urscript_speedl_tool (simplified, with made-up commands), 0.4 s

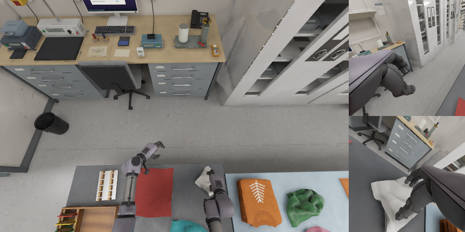R 223 939 -23, 0 100 0, 3 0 100, 79, tips 11 -6 124, 24 88 125, 5 88 126, -11 41 66, -27 38 60. L -89 887 151, 46 88 10, -39 30 -87, 43, tips 15 -18 124, 23 -76 125, 5 -76 125, -11 -40 66, -27 -37 59. Base. Camera 1777, 0 91 41, 100 0 0

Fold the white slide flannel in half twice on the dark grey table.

right: speedl(in_tool([-0.001, 0.000, 0.020, -0.02, -0.04, 0.00]), a=5)
right: rq_move(47)
right: set_thumb([0.000, 0.000, 0.000])
right: set_index([0.000, 0.000, 0.000])
right: set_middle([0.000, 0.000, 0.000])
right: set_ring([0.000, 0.000, 0.000])
right: set_little([0.000, 0.000, 0.000])
left: speedl(in_tool([0.000, 0.000, 0.000, 0.00, 0.00, 0.00]), a=5)
left: rq_move(141)
left: set_thumb([0.000, 0.000, 0.000])
left: set_index([0.000, 0.000, 0.000])
left: set_middle([0.000, 0.000, 0.000])
left: set_ring([0.000, 0.000, 0.000])
left: set_little([0.000, 0.000, 0.000])
set_base([0.000, 0.000, 0.000])
